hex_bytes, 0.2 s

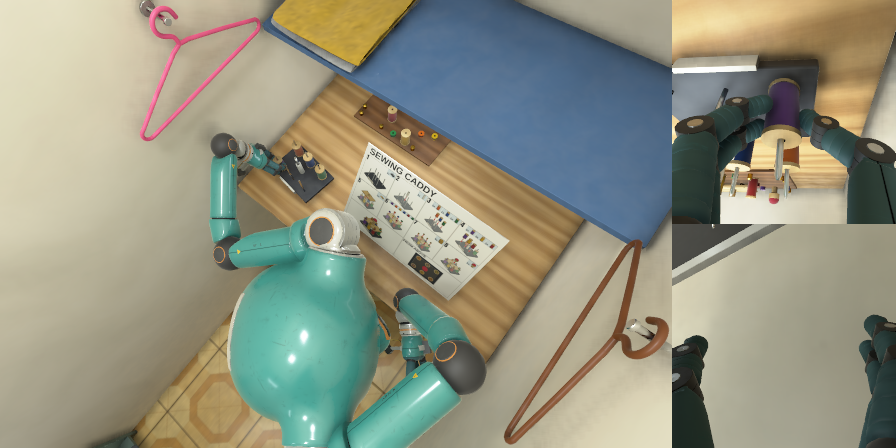R 84 964 -161, 6 1 -100, 36 93 3, 126, tips 0 -75 146, 12 74 147, -12 74 147. L -332 1013 540, 37 90 22, -57 3 82, 22, tips 0 20 145, 12 -17 146, -12 -21 146. Base. Camera 1073, -12 95 29, 99 13 0

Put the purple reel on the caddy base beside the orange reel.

8008008008008008000008008008008008008008008008007FB7FF7F5800800800EF78008698278007BE80C8007A081A800800800
